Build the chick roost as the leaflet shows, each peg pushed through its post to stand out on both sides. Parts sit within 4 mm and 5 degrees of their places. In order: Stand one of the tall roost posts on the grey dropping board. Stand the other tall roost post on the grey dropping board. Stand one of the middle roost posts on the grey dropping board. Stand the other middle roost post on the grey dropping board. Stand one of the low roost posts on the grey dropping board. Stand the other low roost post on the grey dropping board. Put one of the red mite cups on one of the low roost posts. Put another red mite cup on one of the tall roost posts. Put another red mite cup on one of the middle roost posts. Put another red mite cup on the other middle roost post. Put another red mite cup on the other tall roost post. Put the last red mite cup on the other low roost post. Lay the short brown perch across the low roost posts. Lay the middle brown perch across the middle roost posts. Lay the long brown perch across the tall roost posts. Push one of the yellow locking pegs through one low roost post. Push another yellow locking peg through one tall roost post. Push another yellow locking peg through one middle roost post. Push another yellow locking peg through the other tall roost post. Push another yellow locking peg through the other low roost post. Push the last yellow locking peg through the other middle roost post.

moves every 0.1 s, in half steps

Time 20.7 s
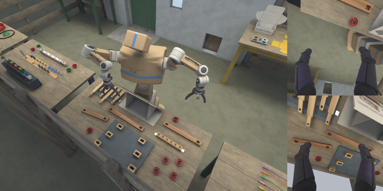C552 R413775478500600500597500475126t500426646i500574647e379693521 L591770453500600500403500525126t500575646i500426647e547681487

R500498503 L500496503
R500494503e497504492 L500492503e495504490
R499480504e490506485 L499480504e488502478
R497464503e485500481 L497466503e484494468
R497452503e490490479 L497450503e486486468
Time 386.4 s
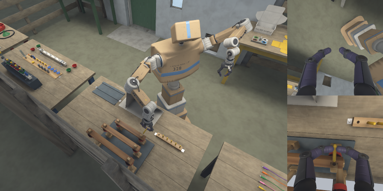C552 R490801405493600501582507444005t500489630i500510630e467707443 L653747499505600500401505512020t500519646i500482647e678666546

R500498500496500504500
R499498499496500504500
R499498499
R497498497497500503500
R497498497
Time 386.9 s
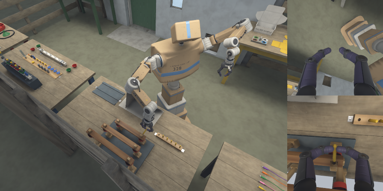C552 R489801404490599499582508443005t500489630i500510630e467707443 L653747499505600499401505512020t500519646i500482647e678666546

R496498496
R496498496
R496498496
R496498496
R494498497
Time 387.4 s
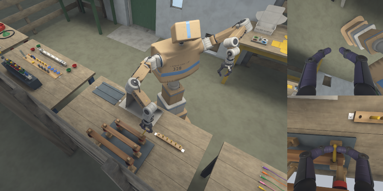C552 R488802402490599499582508443005t500489630i500510630e468708442 L653747499505600499401505512020t500519646i500482647e678666546

R496498499
R497496497
R497496497
R496496496
R496498496
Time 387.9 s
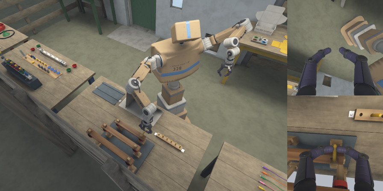C552 R487802400490599499582508443005t500489630i500510630e468708442 L653747499505600499401505512020t500519646i500482647e678666546

R496498496
R496496496
R494496494
R494496494
R494498494
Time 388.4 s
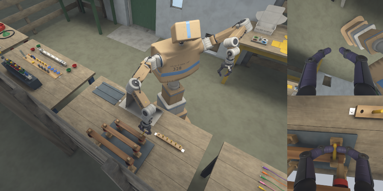C552 R485802398490599499582508443005t500489630i500510630e469708442 L653747499505600499401505512020t500519646i500482647e678666546

R503496506
hold
hold
hold
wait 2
R499498501
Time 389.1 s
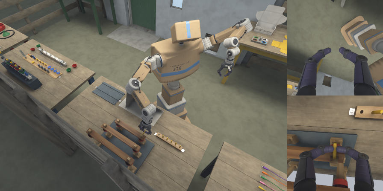C552 R486802399490599499582508443005t500489630i500510630e469708442 L653747499505600500401505512020t500519646i500482647e678666546

R499498499499500499500
R497496497
R496496496
R496498496
R496498496499498501500
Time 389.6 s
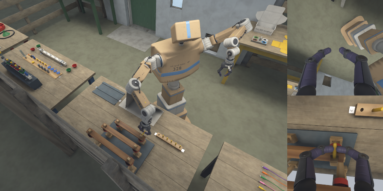C552 R485802397490600498582507443005t500489630i500510630e469708442 L653747499505600499401505512020t500519646i500482647e678666546

R496498496
hold
hold
hold
hold
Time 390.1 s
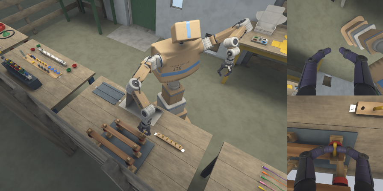C552 R484802396490599498583507444005t500489630i500510630e469708441 L653747499505600499401505512020t500519646i500482647e678666546

hold
Ri500498499
Rt500501500i500499500
Rt500498500i500502500
Rt500495500i500504500
Rt500495500i500505500
hold
Ri500503500
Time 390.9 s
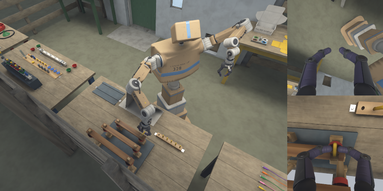C552 R484802396490599498583507444014t500484630i500514630e469708441 L653747499505600500401505512020t500519646i500482647e678666546

Ri500502501
R505496510
R512496519
R515496528
R516496532t500499500
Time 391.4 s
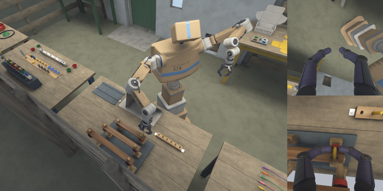C552 R486802400490599497583507444016t500483630i500516631e468708442 L653747499505600500401505512020t500519646i500482647e678666546

R515496528
hold
hold
hold
Rt500505500i500495500
